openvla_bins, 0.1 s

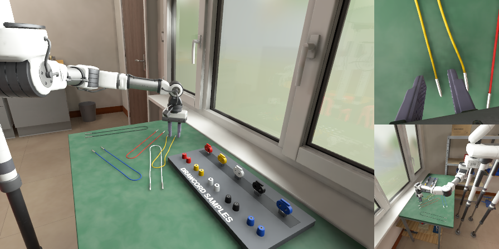R -61 48 1040, -4 93 37, -99 -9 13, 31. Base. Camera 452, 3 -93 -37

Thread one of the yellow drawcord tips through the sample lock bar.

128 131 129 128 128 128 32 128 128 128
